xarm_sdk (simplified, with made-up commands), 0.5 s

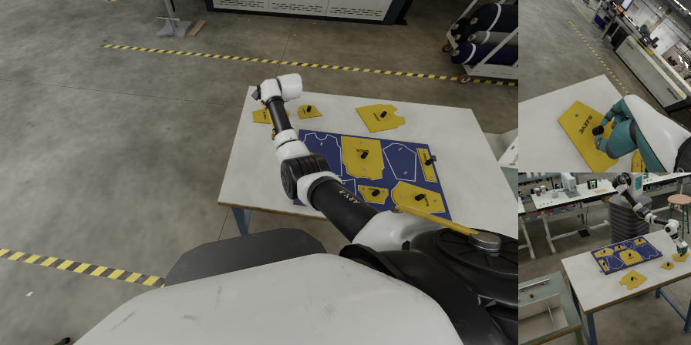R 678 -194 884, 3 0 -100, 100 4 3, 11, tips 15 28 124, 15 63 125, 6 43 74, -10 40 66, -21 39 59. Base. Camera 63 -16 1489, 48 -10 -87, -20 -98 0
arm.set_servo_cartesian([677.6, -194.4, 883.8, 178.1, 0.1, 92.2])
arm.set_gripper_position(95)
arm.move_thumb(15.4, 27.6, 123.8)
arm.move_index(15.5, 63.2, 124.7)
arm.move_middle(6.3, 43.4, 73.7)
arm.move_ring(-9.8, 40.3, 65.6)
arm.move_little(-21.0, 39.2, 59.3)
base.move(0.0, 0.0, 0.0)

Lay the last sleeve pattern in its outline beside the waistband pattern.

arm.set_servo_cartesian([677.2, -193.6, 875.9, 178.1, 0.1, 92.2])
arm.set_gripper_position(0)
arm.move_thumb(15.0, 35.3, 124.5)
arm.move_index(16.4, 55.3, 125.7)
arm.move_middle(6.3, 43.7, 75.1)
arm.move_little(-21.2, 39.3, 59.2)
